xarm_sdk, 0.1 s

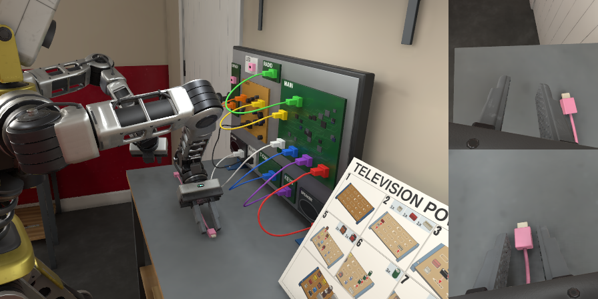R 401 -219 18, -17 -74 -65, -97 23 0, 30. L 442 169 67, 40 58 -71, 83 -56 0, 30. Base. Camera -66 -872 524, 58 74 -35, 79 -61 1
right.set_servo_cartesian([400.6, -218.9, 17.9, 179.9, -49.8, -103.0])
right.set_gripper_position(230)
left.set_servo_cartesian([442.3, 168.7, 66.9, -179.8, -44.8, 55.5])
left.set_gripper_position(230)
base.move(0.0, 0.0, 0.0)

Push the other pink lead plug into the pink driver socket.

right.set_servo_cartesian([400.6, -219.2, 17.2, 179.9, -49.8, -103.0])
left.set_servo_cartesian([442.2, 168.8, 66.6, -179.8, -44.8, 55.5])
